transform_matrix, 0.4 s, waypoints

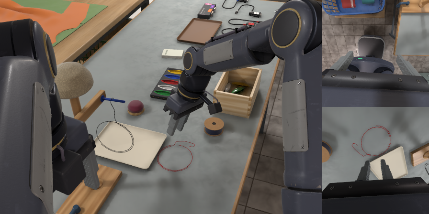R 449 -521 86, 27 12 -95, 27 94 20, 26. L 375 -49 348, 0 0 -100, 0 -100 0, 110. Camera 125 118 721, 39 -68 -61, -88 -47 -5
right matrix: -0.924 0.269 0.272 0.449 0.311 0.943 0.121 -0.521 -0.224 0.196 -0.955 0.086; gripper: 0.026
left matrix: 1.000 0.000 -0.002 0.375 0.000 -1.000 0.002 -0.049 -0.002 -0.002 -1.000 0.348; gripper: 0.110

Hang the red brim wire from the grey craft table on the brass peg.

right matrix: -0.979 -0.196 0.056 0.446 -0.194 0.980 0.030 -0.553 -0.061 0.018 -0.998 0.059
left matrix: 1.000 0.000 -0.001 0.375 0.000 -1.000 0.001 -0.049 -0.001 -0.001 -1.000 0.348
